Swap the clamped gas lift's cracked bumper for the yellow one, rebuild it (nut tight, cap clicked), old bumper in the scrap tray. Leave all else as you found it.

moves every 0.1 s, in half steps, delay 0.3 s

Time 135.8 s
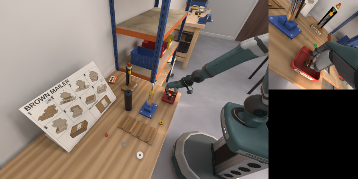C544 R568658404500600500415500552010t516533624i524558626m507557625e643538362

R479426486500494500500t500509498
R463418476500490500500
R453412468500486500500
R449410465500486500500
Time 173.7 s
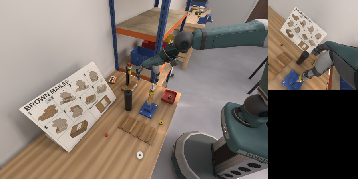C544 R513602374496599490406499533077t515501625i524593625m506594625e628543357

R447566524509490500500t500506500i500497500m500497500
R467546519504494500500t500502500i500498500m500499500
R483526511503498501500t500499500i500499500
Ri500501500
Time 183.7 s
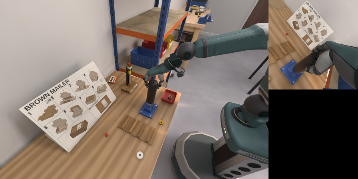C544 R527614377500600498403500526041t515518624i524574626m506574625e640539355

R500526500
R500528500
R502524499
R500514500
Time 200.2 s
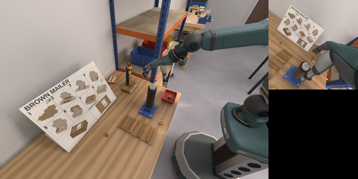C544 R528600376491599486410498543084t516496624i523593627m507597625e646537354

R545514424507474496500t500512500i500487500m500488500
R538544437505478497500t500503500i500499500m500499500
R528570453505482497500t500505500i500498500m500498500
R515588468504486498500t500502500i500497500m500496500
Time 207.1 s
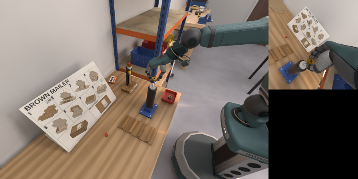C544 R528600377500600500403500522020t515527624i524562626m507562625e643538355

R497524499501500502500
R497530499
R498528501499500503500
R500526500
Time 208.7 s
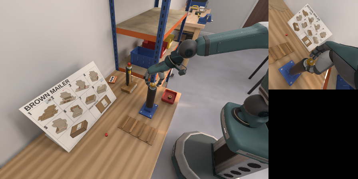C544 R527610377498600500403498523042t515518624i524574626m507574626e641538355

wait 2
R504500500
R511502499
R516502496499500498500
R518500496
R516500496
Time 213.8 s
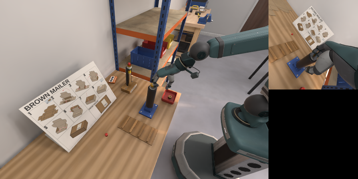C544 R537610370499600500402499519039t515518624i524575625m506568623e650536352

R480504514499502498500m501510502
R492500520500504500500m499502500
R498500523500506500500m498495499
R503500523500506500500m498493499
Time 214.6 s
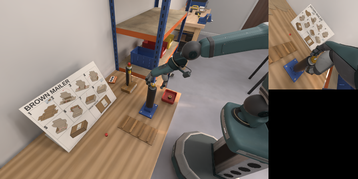C544 R531611375500600500402500522047t515518624i524576626m507582626e645537354

Ri499497499m499489497
Ri499496499m500489497
Rm500489497
Ri498495500m500489497
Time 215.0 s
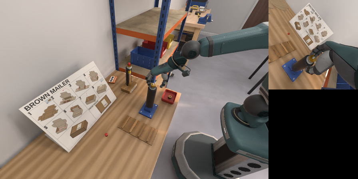C544 R531611376500600500403500522046t515518624i525578626m506579626e644537354

R507498505m500488497
R510498515500504500500i498494500
R515498521500506500500m500488497
R521500523500506500500i499492499
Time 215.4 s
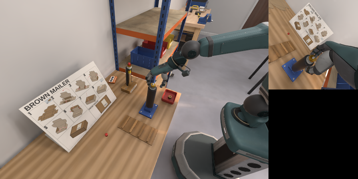C544 R531611376500600500403500522045t515518624i524578626m506577625e644537354

R522500518i499489498m501497499
R527500509i499487498m501506502
R527500496i500487498m500509502
R526500485i500488499m500508502
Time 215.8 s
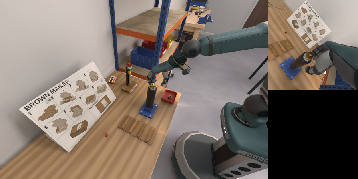C544 R534611381499600500404500526041t515518624i523580625m506566623e646537354

R518500478500496500500i501494500
R509500473i501498500
R502500472500494500500i502503500
R496502473499494498500i501506501
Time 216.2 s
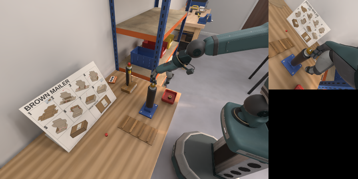C544 R539611379499600500403499526039t515518624i522567624m506575625e651536353

R493502472499494498500i501507501
R489502470500492500500i500506501
R486504467500492500500i500505501m502506502
R481506471499494498500i500502500m502509503
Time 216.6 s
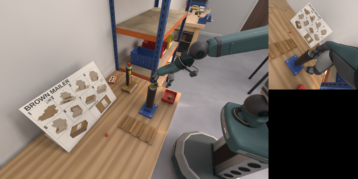C544 R539610375500600500403500523038t515518624i524572625m505570624e651536353

R475506477499494498500m502512503
R471506486i500499500m502513503
R471506496m501514503
R478504509m500512502
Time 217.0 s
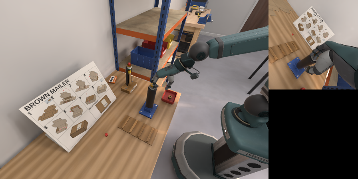C544 R536610370499600500402499518039t515518624i524576625m507568624e650536353

R487500518500502500500
R495500522500504500500m499496499
R499500525500506500500m499493499
R504500525500506500500m499492499
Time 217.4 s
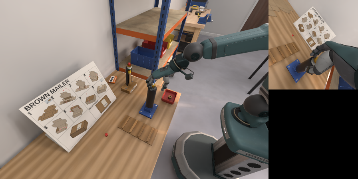C544 R532611371500600500402500518046t515518624i524575626m507583627e645537353

R507500528500506500500m499491499
R509500531500506500500m499490498
R510500533500506500500m499490498
R513500531500506500500i499495499m499493498
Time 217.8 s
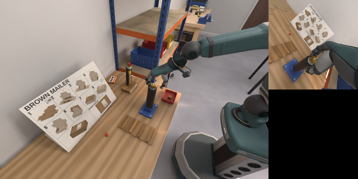C544 R531611375500600500402500522047t515518624i524577626m507581626e644537354

R518500527500506500500i498493499m500499500
R525500519500506500500i498492499m500503501
R528500506m500504501
R527500496i500496499
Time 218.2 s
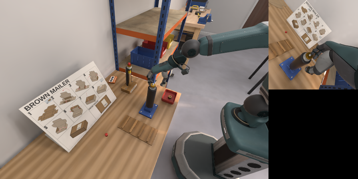C544 R533611381500600500404500526043t515518624i524578626m506572624e645537355

R521500488500498500500i501501500
R514500479500496500500i501503500
R508500476500494500500
R499500471499494498500i501503501
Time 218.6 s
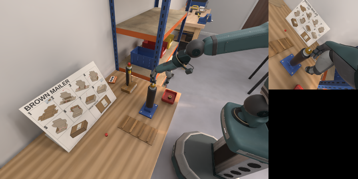C544 R538611381499600500404499527041t515518624i523572625m506575625e650536354

R493500468499492498500
R491502469500492500500i502505501
R489504470500492500500i502506501
R488504466500492500500i501505501
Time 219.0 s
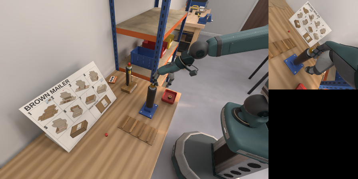C544 R539611376500600500403500524041t515518624i523571625m506575625e652536353

R482504469499494498500i500501500m502506502
R477504471499494498500i499498499m502510502
R471506478499494498500m502511502
R471506487m501511502
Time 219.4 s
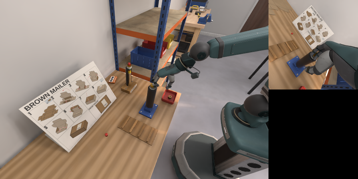C544 R538610371499600500402499519041t515518624i525578626m506569624e651536352

R473504500m501508502
R479500511500502500500m499499500
R487500520500504500500m499496499
R495500525500506500500
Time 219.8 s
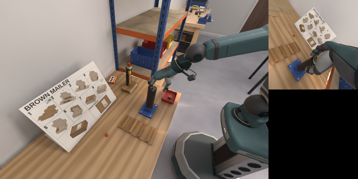C544 R532611368500600500401500517045t515518624i524575625m507580626e646537353

R501498529500506500500
R506500530500506500500m499497500
R508500525m499495499
Rm499493499
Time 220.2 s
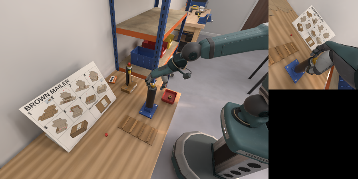C544 R531611373500600500402500520045t515518624i524575625m507580626e644537354

R504500507500502500500m499492499
Ri500498500m499491498
hold
Rm500492498
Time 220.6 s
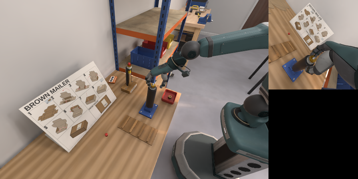C544 R531611376500600500402500522046t515518624i524577625m507579626e644538354

Ri499497500m500492498
R506500508m500491498
R509500518500504500500i499496500
R512500525500506500500
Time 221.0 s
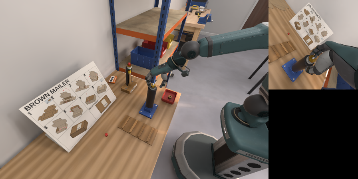C544 R531611376500600500403500522045t515518624i524577625m506578626e644538354

R515500526500506500500i499494500
R519500524500506500500i499492500m500502501
R525500519i499492499m500505501
R529500508500502500500i499492499m500505501
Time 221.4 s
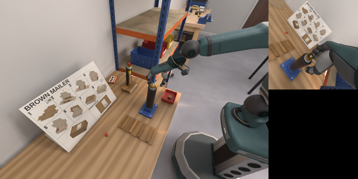C544 R532611380500600500403500526042t515518624i524579626m506569624e645537355

R527500496
R521500485500498500500i500502500m500502501
R514500479499496498500i501504500
R508500476499494498500i501504500
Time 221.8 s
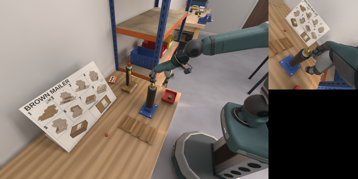C544 R537611382499600500404499528040t515518624i523571625m506574625e649537354

R499500471500494500500i501503500
R494502470500494500500i501504501
R491502469500492500500i502506501
R489502470500492500500i502506501
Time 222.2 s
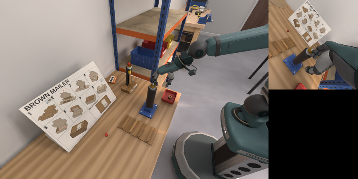C544 R540611377500600500403500525041t515518624i523571625m506576626e652536353

R488504466499492498500i501506500
R482506464499492498500m502504501
R476506470499492498500i499499500m502508501
R471506478m502510501
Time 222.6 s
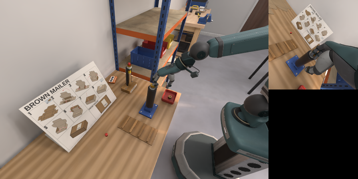C544 R539610372499600500402499521040t515518624i525577626m504569624e652536352

R469506487499496498500i500498500m502511502
R472504498m502510502
R479500511500502500500i500499500m500501501
R487498520500504500500m499497500
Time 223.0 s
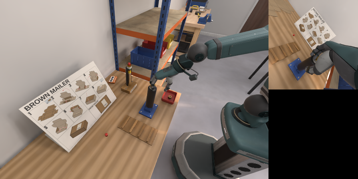C544 R534611368500600500401500517044t515518624i524576626m507577625e647537353

R495500525500506500500m499496499
R503500528500506500500m499497499
R505500529500506500500
R506500526m498495499
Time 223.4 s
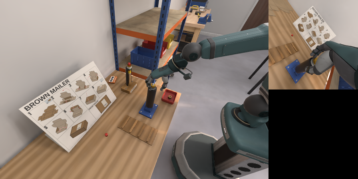C544 R531611372500600500402500519044t515518624i524575626m507578626e644537354

R506500517500504500500m498493499
Rm499492499
R504500504
Rm500491498
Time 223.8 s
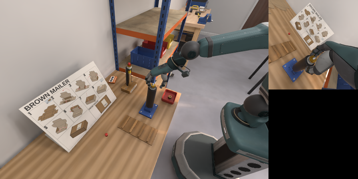C544 R531611375500600500402500522045t515518624i524576626m506580626e644538354

R504500504503498501500t500503500i499497500m500496499
R504500503504494500500t501511498i499493499m500493498
R502500504509488500500t502520496i498489498m500489497
R501500502514482502500t500497501i499499500m500496500
R500500500519476502500m500497500
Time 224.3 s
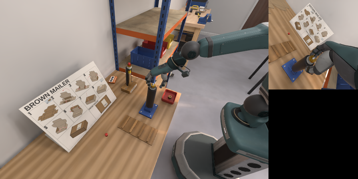C544 R531611376500600501402499520041t515522624i524576626m506579626e644537354

R500500500521472501500
R497502499522472500500m500497499
R495500498523472502500m500497499
R496500497523472502500
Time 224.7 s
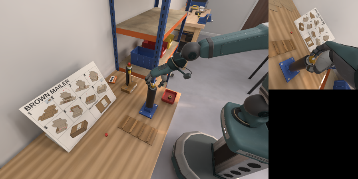C544 R530611376498599514400497504041t515520625i524575626m506576626e644537354

R496500496523472502500m500499500
R494502496523472502500m500501500
R495502498523474502500
R497502499519478502500
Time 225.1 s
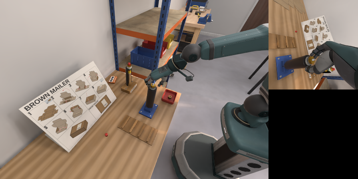C544 R529611376492595529402497483040t515519625i523575626m506573625e645537354

R497500499513486503500
R499500498507492501500
hold
hold
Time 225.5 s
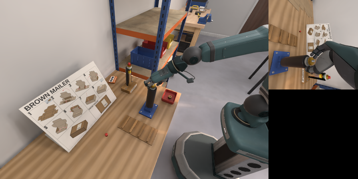C544 R528612376485590541406499466041t515519625i523575626m506575625e645537353

Rt500508499i500493499m500495500
Rt500513499i500487499m500489500
Ri500488500m500489501
Rt500503500i500499500m500499500
Rt501513496i499496498m500498497
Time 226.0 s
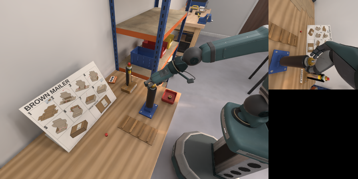C544 R528612376485590541406500466034t515523625i524571625m506572625e645537353

Rt503527490i498490496m500491495
Rt504533486i498485495m499487494
R498500501496504502500t503530487i498485495
R496498502492510502500t503532486i498483494m499485494
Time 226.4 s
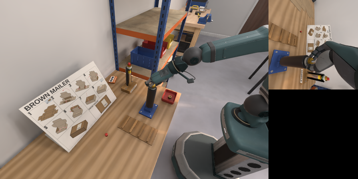C544 R528612376485590541406500466022t515529624i523566625m506566624e645537353

R496498502486518503500
R496498504479524504500
R496498506476528505500
R496498506474530506500
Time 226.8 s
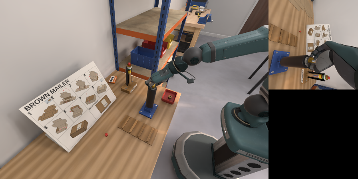C544 R528612376486592538405498470020t516530624i523565625m506565624e645537353

R498496505474530506500
R496496506473530504500
R497498508473530504500
R499498507474532506500
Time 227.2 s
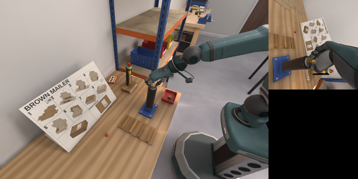C544 R528612376490597524401492491019t512531623i524564625m505565624e645537354

R499498507475532508500t510532486
R500498509474532506500
R500498509474532506500
R500498509474532506500t512531486i497484494
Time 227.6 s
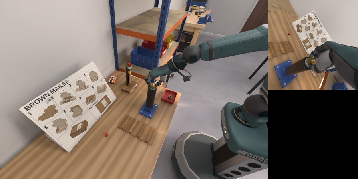C544 R528612376490599508402489514018t510531623i524563624m505565624e645537354

R500500509474530506500
R502500508474530506500
R503500510475532508500t514531486
R503500510474532506500
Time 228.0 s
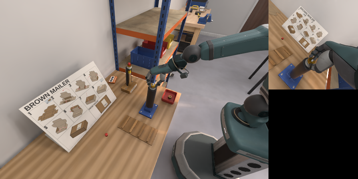C544 R528612377486599492408490537018t509532623i525563625m506565624e646537354

R503502510474532506500
R502502508477530507500t515531486i496482493
R500500504480522505500m500488496
R499500503488516504500
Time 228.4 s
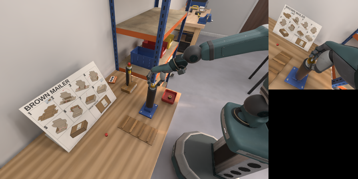C544 R528612377479595478418495557018t510532623i525564625m505564624e647537354

hold
R498500501496504502500t516532486m500490496
hold
hold
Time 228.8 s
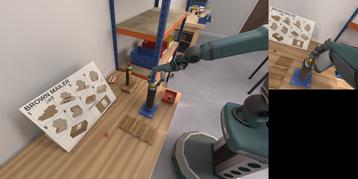C544 R529611378472592471427499568017t510532623i525565625m506562623e647537354

Rt517532485i496480492
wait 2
Rt514525490i496485494m499492497
Rt505509498i498495499m500497499
Rt500499500i500501500m500501500
Rt500497500i501503500m500503500
Rt501496500i501505500m500505500
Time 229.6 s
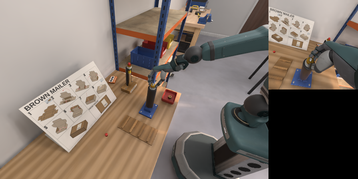C544 R529611378472591471427500569017t511531623i525565625m506562623e647537354

Rt504487500i500511500m500513501
Rt506487501i499507500m500510502
Rt504492501m500505501
Rt502499501
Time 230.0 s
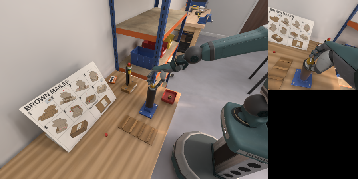C544 R528611378472591470428500569027t510527623i525569625m506567624e647537354

hold
hold
hold
R500484500
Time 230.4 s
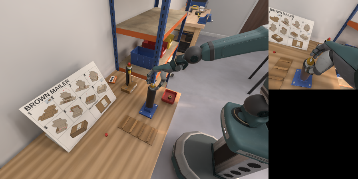C544 R528611378472591470428500569043t515518625i524575625m506575625e647537354

R499466498t500506500i499495500m500496500
R493452495502496499500
R482452487505490497500i500495500m500496500
R460470473509482496500t500505499i500498500
R442490460513474494500t501515496i499494498m500494498
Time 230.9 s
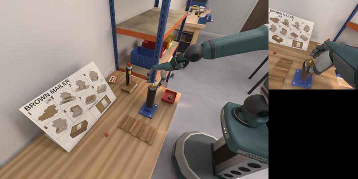C544 R528607377472591470427500569037t515521625i524572625m506573625e648537354

R427506452516468492500t500506499i500498500m500498500
R421518445516466492500t500496501i500501501m500501501
R419532440514466493500
R418546438515468495500
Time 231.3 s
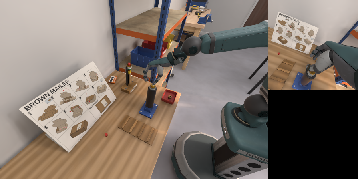C544 R517602370481595475416498554019t516533622i523566624m506567624e639539355

R420562442513472496500
R425572444512474496500
R429578446511476499500t500499500
R431580447511478499500
